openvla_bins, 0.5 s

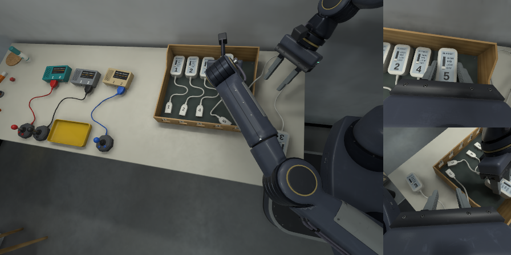R 256 -143 588, -39 65 65, -61 -72 35, 44. L 129 -233 709, 22 -39 90, 98 7 -20, 49. Camera 672, -17 -31 -94

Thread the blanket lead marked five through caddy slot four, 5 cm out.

128 128 128 128 128 128 102 145 129 146 123 129 134 91
